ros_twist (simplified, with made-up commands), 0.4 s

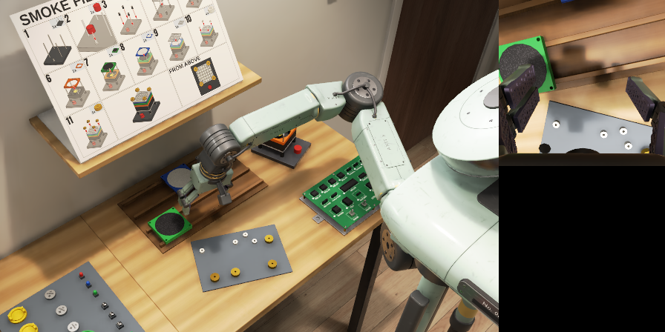R 672 228 85, 29 2 -96, -18 -98 -8, 96. Base. Camera -129 732 1164, 54 -44 -71, -62 -78 1

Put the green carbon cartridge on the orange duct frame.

twist: {linear: {x: 0.018, y: 0.173, z: -0.025}, angular: {x: -0.17, y: -0.06, z: 0.41}}
gripper: {position: 0.097}
cmd_vel: {linear: {x: 0.000, y: 0.000}, angular: {z: 0.000}}
